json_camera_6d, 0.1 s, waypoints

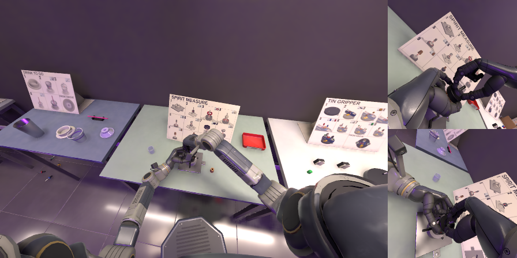R -19 121 697, 1 64 77, -71 -54 46, 20, tips 17 26 124, 24 61 125, 6 61 126, -10 41 58, -21 40 53. L -22 136 714, 99 -11 9, 14 76 -63, 28, tips 15 -17 124, 16 -74 125, 7 -45 62, -10 -43 56, -22 -42 50. Base. Head -9 50. Camera 730, 0 -65 -76
{"right": {"position": [-0.019, 0.121, 0.697], "rotation": [-0.708, 0.548, -0.447, -0.707, -0.540, 0.457], "gripper": 0.020, "thumb": [0.017, 0.026, 0.124], "index": [0.024, 0.061, 0.125], "middle": [0.006, 0.061, 0.126], "ring": [-0.010, 0.041, 0.058], "little": [-0.021, 0.040, 0.053]}, "left": {"position": [-0.022, 0.136, 0.714], "rotation": [0.004, -0.642, -0.767, 0.141, 0.760, -0.635], "gripper": 0.028, "thumb": [0.015, -0.017, 0.124], "index": [0.016, -0.074, 0.125], "middle": [0.007, -0.045, 0.062], "ring": [-0.010, -0.043, 0.056], "little": [-0.022, -0.042, 0.050]}, "base": [0.000, 0.000, 0.000], "head": [-0.151, 0.868]}

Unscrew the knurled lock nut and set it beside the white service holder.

{"right": {"position": [-0.017, 0.121, 0.697], "rotation": [-0.098, 0.762, -0.641, -0.995, -0.071, 0.068], "gripper": 0.005, "thumb": [0.015, 0.043, 0.120], "index": [0.023, 0.053, 0.122], "middle": [0.006, 0.052, 0.122], "ring": [-0.010, 0.042, 0.057], "little": [-0.021, 0.040, 0.052]}, "left": {"position": [-0.023, 0.136, 0.715], "rotation": [-0.005, -0.646, -0.764, 0.147, 0.755, -0.639], "gripper": 0.013, "thumb": [0.015, -0.035, 0.121], "index": [0.016, -0.057, 0.122], "middle": [0.007, -0.044, 0.063], "ring": [-0.010, -0.043, 0.056], "little": [-0.021, -0.042, 0.050]}, "base": [0.000, -0.001, 0.000], "head": [-0.153, 0.868]}
